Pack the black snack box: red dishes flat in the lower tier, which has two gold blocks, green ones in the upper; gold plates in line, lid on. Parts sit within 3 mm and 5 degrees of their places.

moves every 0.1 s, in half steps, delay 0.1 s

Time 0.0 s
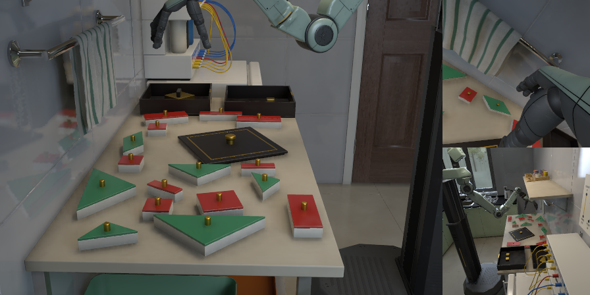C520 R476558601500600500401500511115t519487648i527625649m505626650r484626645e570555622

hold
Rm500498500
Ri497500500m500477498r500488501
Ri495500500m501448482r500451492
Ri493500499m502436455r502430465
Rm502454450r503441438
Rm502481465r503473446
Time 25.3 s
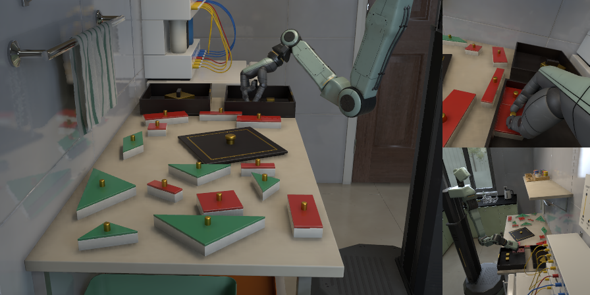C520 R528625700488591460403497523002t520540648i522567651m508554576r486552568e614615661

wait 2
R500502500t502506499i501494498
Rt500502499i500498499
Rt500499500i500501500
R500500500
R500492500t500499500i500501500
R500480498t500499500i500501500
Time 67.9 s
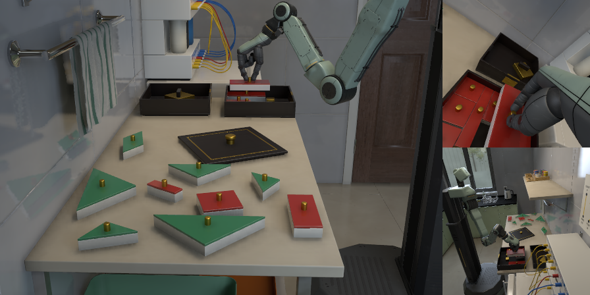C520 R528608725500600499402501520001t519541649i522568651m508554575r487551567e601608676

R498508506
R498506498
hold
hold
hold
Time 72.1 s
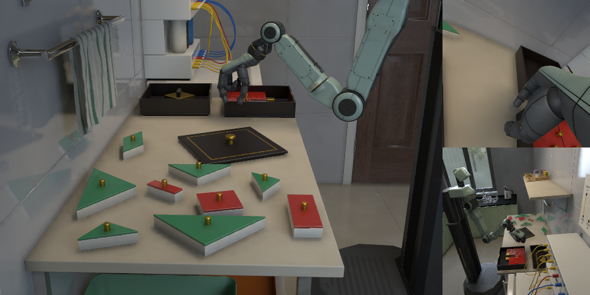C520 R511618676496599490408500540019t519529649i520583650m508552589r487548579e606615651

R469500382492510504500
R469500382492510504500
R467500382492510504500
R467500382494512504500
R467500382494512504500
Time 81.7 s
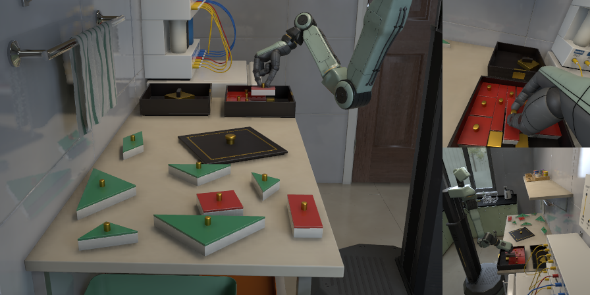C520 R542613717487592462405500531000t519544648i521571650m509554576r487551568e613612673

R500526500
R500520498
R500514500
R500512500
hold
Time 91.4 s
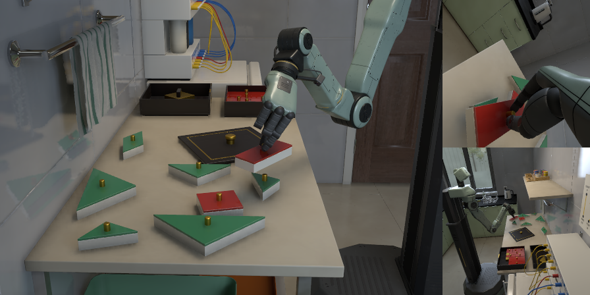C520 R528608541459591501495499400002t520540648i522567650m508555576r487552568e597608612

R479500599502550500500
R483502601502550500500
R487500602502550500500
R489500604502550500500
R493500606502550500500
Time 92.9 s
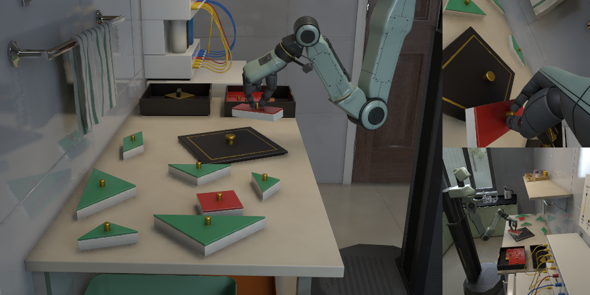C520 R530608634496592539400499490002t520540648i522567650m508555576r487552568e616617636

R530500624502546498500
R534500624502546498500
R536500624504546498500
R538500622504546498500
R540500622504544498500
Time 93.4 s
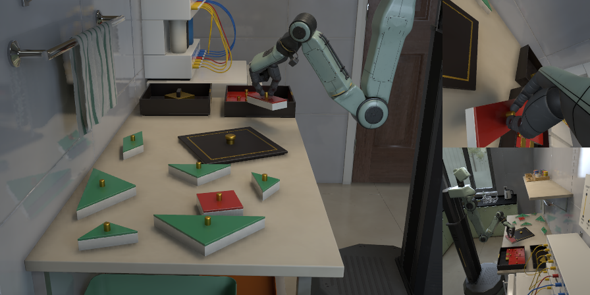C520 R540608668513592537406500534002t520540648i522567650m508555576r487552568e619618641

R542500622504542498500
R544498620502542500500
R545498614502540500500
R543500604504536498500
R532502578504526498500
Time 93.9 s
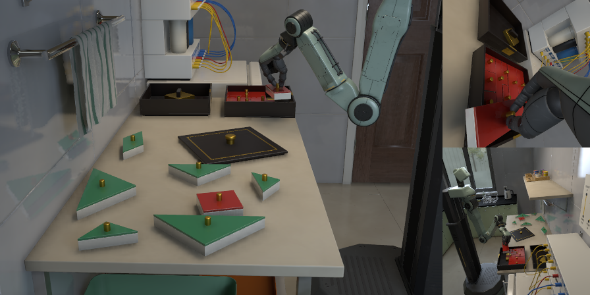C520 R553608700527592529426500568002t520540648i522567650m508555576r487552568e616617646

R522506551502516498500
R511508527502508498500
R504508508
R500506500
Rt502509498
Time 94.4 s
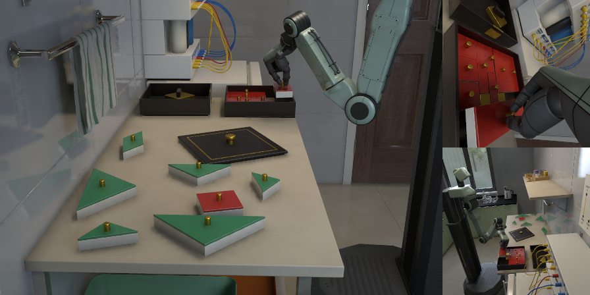C520 R557610710530592526434500575002t520540648i522567650m508555576r487552568e616617648

R500500500
hold
R500502500
R500510502504502502500
R500520502508502502500
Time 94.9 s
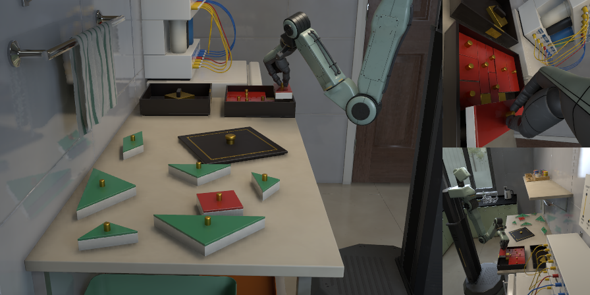C520 R557610710530591527434500575002t520540648i522567650m508555576r487552568e616617648

R506526494506502502500
R513528489
R508524490
R502518496
R500514500
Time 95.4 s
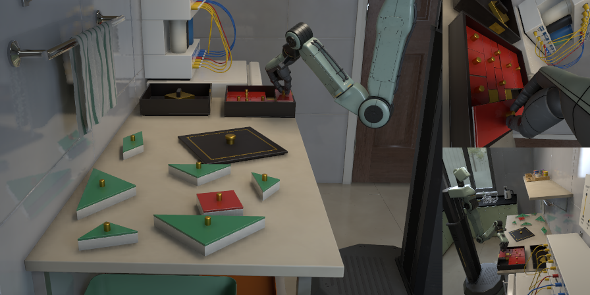C520 R559617709530591530435496576002t520540648i522567650m508555576r487552568e625618644

R500512500
R500506500
hold
hold
R500508500498500500500
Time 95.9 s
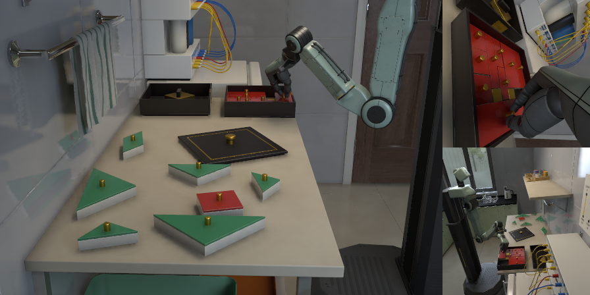C520 R559620709530591530435496576002t520540648i522567650m508555576r487552568e627618643

R500516500498498500500
R500518500498498500500
R500516498
R500512498
R500506500
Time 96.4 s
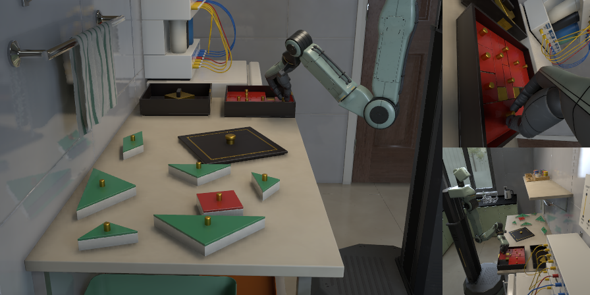C520 R559624709530591529435498576002t520540648i522567650m508555576r487552568e629618642

R500502500
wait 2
R500500500t501507498i501494498
R500502500t500502499i500498499
Rt500499500i500501500
R500498500
R500490500t500499500i500501500
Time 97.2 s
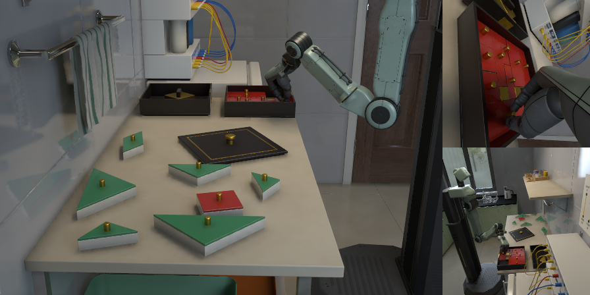C520 R559625709529591529435497576003t520539648i522568650m508555576r487552568e630618641

R500480498t500499500i500501500
R498470494t500497500i499503500
R493468486t500494500i499508500m500498503r500499503
R484480463498496502500t500491500i498511500m500499504r500499506
R473494437498494502500t500492500i499510500m500499509r500499506
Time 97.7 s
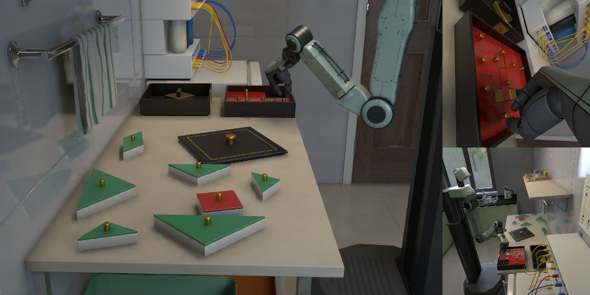C520 R558619707529591529435497576008t520536648i521572650m508554577r487551568e626618643

R464500412496492502500t500496500m500500506r500499507
R457500396494488504500r500499505
R453500388494484504500t500501500m500500503r500498505
R453500384494484504500
R455500384492484506500m500500503
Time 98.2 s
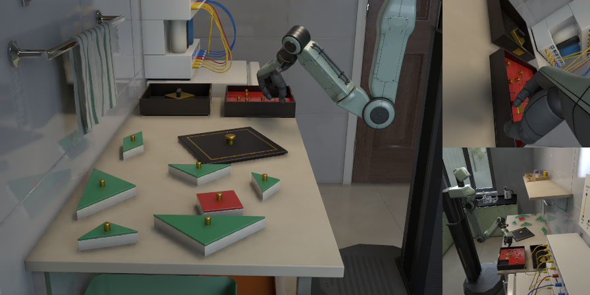C520 R548618682524593529427497569020t520529648i521582650m508553585r487549578e625618642

R455500384492482504500m500500503
R456500382492480504500
R457500382490480504500
R459500382490480504500
R459500382492480504500
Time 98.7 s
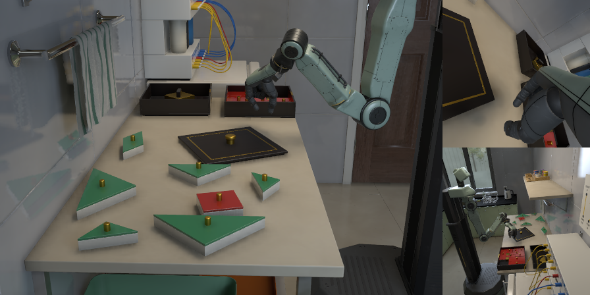C520 R535618650515595527417498555019t520530648i521582650m508553589r487548580e618618638

R461500382492480504500
R461500382490482504500
R464500380490484502500
R464500380490484502500
R464500380490486504500
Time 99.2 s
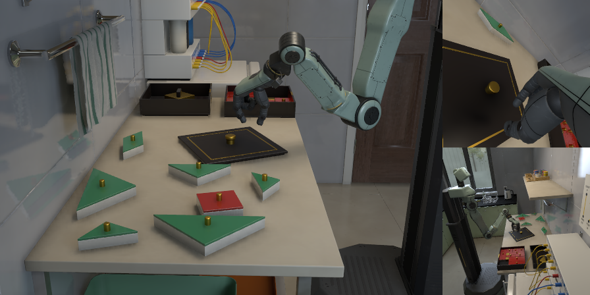C520 R524618617508597523408498540019t520530648i521582650m508553589r487548580e607615628

R466500380490488504500
R468500380490488502500
R470500380490490502500
R470500378490494502500
R470498378490496504500
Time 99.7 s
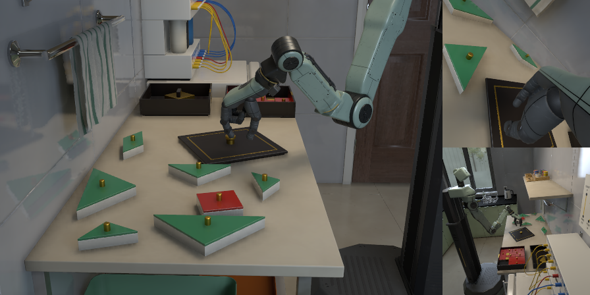C520 R515618583504599517404499530019t520530648i521582650m508553589r487548580e597609614

R472498379490498504500
R474500377490500502500
R476500377490502502500
R476500379490504504500
R479500385492508504500
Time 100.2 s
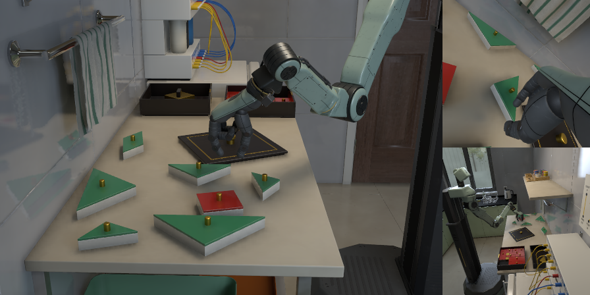C520 R507618549503600510404500529019t520530648i521582650m508553589r487548580e588598596

R481498391492510504500
R485498401490510504500
R488498413492510504500
R488500423492510504500
R491506438494508502500
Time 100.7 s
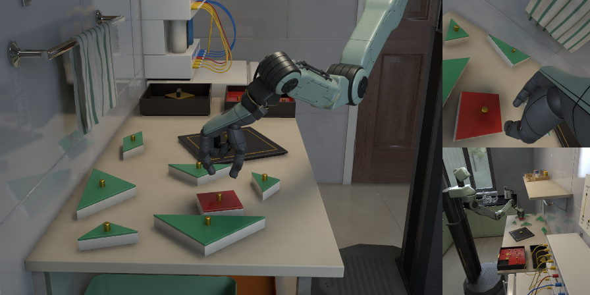C520 R503618522501600504407500537019t520530648i521582650m508553589r487548580e582580578

R492512456496506502500
R495512478496504502500
R498512494
hold
hold
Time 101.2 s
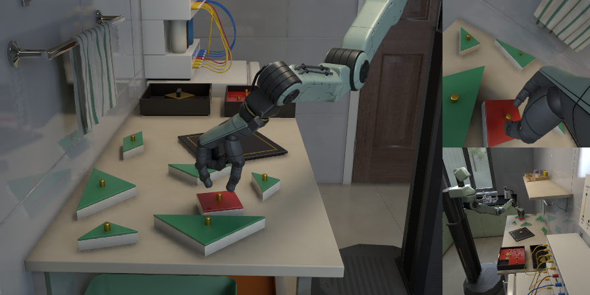C520 R501621509500600501409500542019t520530648i521582650m508553589r487548580e580570570

R498502500t500499500i500498499
R498512502t500503500i500495500
R498522502t500504500i500495500
R500524502i500496500
R500518500t499504500i500494500
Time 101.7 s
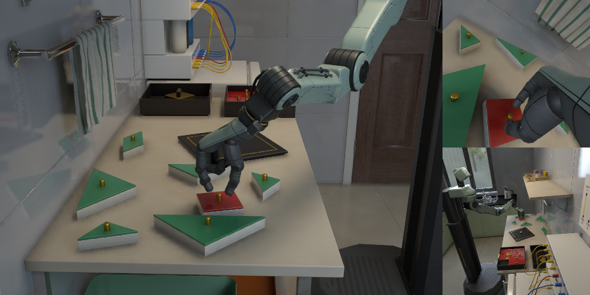C520 R501624510500600500409500542015t520532648i521579650m508553589r487548580e580571571

R500510500
R500504500t500504500i501495500
Rt500504500i501494500
Ri501495500
Rt500504500i501494500
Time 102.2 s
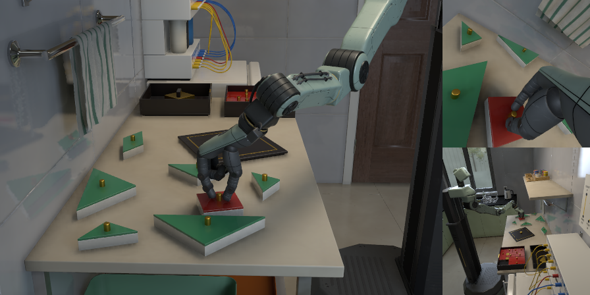C520 R501626510500600500409500542005t520537648i522571650m508553589r487548580e580571571

Rt500504500i501494500
Rt500501500i500497499
Rt501505498i501494497m500500498r500500498
Rt501509497i501492496m500500496r500500496
Rt501506498i501495498
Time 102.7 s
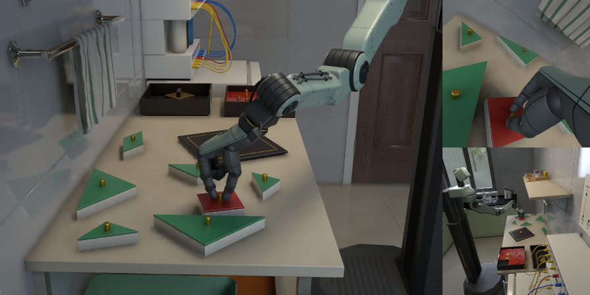C520 R501626510500600500409500542002t519539649i522567650m508553589r487548579e580571571

Rm500500496r500500496
Rm500500496r500500497
Rm500500496r500500497
Rm500500496r500501497
R500498500
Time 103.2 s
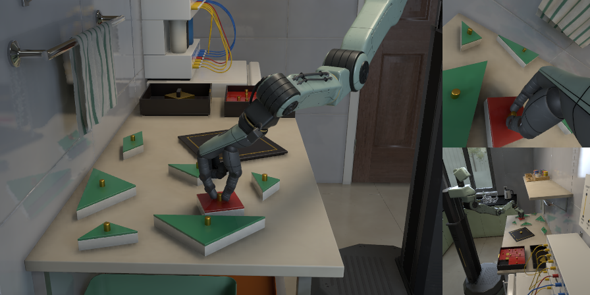C520 R501627510500600500409500542001t520539648i522567650m508553582r487548573e580571571

R500490502m500501497r500501498
R500476504t500504499i500496499r500501498
R499450516t500503499i500497499m500501500r500501499
R496430532m500499502r500501501
R495432554500502500500i501495498r500500502
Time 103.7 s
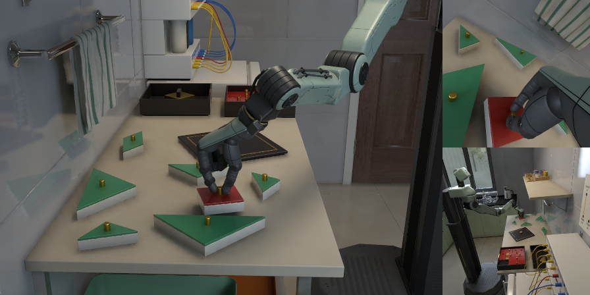C520 R501621511500600500409500542002t520539648i522568650m508554578r487550570e580572572

R493444572500504498500t501505499r500500501
R492462590500504498500t501506499i501494498m500500499r500500499
R493480606500504500500t501507498i501494498m500501498r500501498
R496494618502506500500t501508498i501492498m500501497r500501497
R498498622m500501497
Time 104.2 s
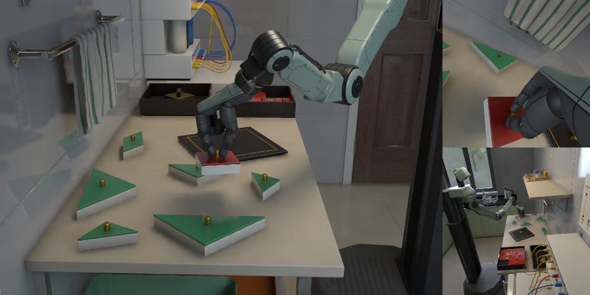C520 R499608532500600499410500545002t520539648i522567650m508553579r487551570e580584583

R500500624502504498500
R502500626502506498500t501508498
R504500626502506500500
R508500625502506500500
R512500625502506500500
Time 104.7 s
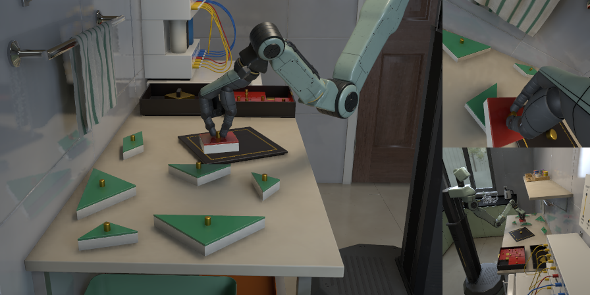C520 R500608566500600499413500549002t520540648i522567650m508554576r487551568e584598602

R514500625502506498500
R514500623502504498500
R518500623502504500500
R522500623502506500500
R524500621502506498500
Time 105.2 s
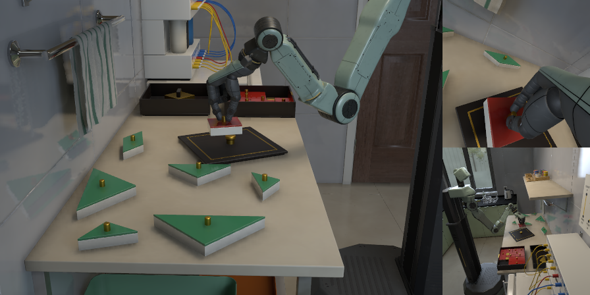C520 R504608601500600499415500552002t520540648i522567650m508554576r487551568e590607619

R524500621502506498500
R526500619
R530498620502504500500
R532498620502506500500
R535500618502506500500
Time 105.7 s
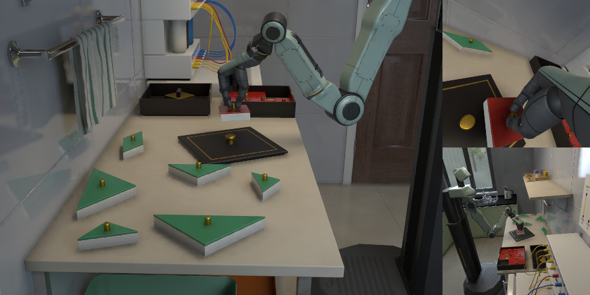C520 R512608634500600499417500556002t520540648i522567650m508554576r487551568e598613634

R537500616502504500500
R539500616502504500500
R541500616502506500500
R543498614502506500500
R543498612
